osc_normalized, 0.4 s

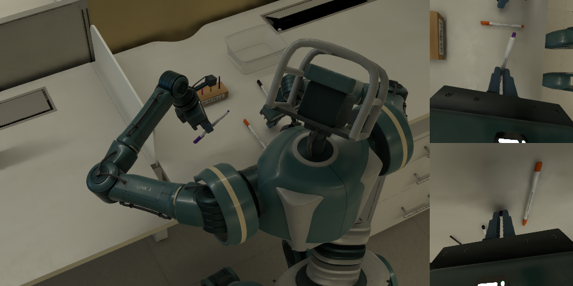R 408 -151 23, 31 4 -95, -12 99 0, 8. L 414 64 112, -9 -42 -90, -98 19 1, 8. Base. Camera -682 635 1466, 58 -31 -76, -47 -88 0

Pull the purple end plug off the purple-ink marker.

[0.000, -0.001, -0.017, 0.000, 0.000, 0.000, 1.00, 0.000, 0.000, 0.000, 0.000, 0.000, 0.000, 0.99, 0.000, 0.000, 0.000]
